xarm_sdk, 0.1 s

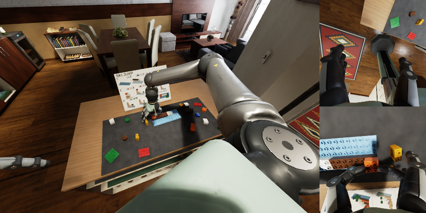R 552 -262 55, 1 1 -100, 21 98 1, 25, tips 0 -24 130, 23 82 144, 0 19 131, -23 81 143. L 351 251 384, 0 -1 -100, 0 -100 1, 126, tips 0 76 145, 23 -74 147, 0 -74 147, -23 -74 147. Base. Head -33 48. Camera 120 -42 690, 56 -36 -74, -54 -84 0
right.set_servo_cartesian([552.0, -261.6, 55.2, 179.4, 0.3, 167.7])
right.set_gripper_position(166)
right.move_thumb(0.0, -23.8, 129.6)
right.move_index(23.0, 81.7, 143.7)
right.move_middle(0.0, 18.5, 131.0)
right.move_ring(-23.0, 81.0, 143.4)
left.set_servo_cartesian([350.6, 250.7, 384.1, 179.7, 0.1, 0.0])
left.set_gripper_position(850)
left.move_thumb(0.0, 75.7, 144.9)
left.move_index(23.0, -74.1, 146.5)
left.move_middle(0.0, -74.1, 146.5)
left.move_ring(-23.0, -74.1, 146.5)
base.move(0.0, 0.0, 0.0)
head.move(-32.7, 47.8)

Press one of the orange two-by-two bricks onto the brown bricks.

right.set_servo_cartesian([551.7, -261.2, 46.5, 179.4, 0.2, 167.8])
right.set_gripper_position(66)
right.move_thumb(0.0, -5.3, 119.1)
right.move_index(23.0, 80.3, 144.2)
right.move_middle(0.0, -9.0, 112.5)
right.move_ring(-23.0, 80.0, 143.8)
left.set_servo_cartesian([350.9, 250.6, 384.1, 179.7, 0.1, 0.0])
head.move(-32.6, 47.8)
